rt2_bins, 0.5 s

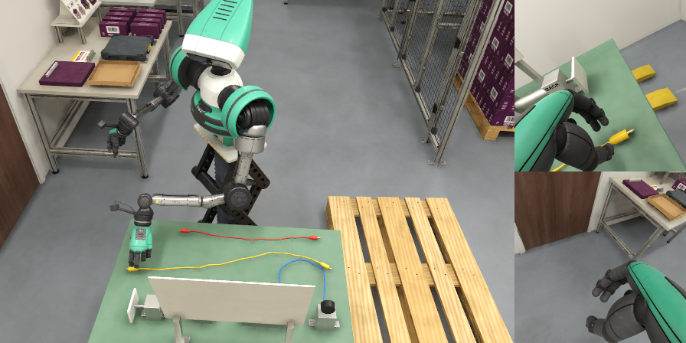R 381 -294 137, 31 9 -95, -7 -99 -12, 27, tips 15 26 125, 24 68 126, 6 68 125, -10 40 66, -21 39 60. L 521 231 57, 17 -5 -98, -49 -87 -4, 25, tips 15 -27 125, 24 -67 126, 6 -67 125, -10 -40 66, -22 -39 60. Base. Camera 769 1290 1380, -45 -61 -66, -82 57 3

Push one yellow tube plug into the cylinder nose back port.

0 128 128 128 128 128 128 183 128 128 128 128 128 128 128 128 128 128 128 128 128 128 128 115 128 123 134 88 126 184 128 128 128 128 128 128 128 128 128 128 128 128 128 128 128 128 128 128
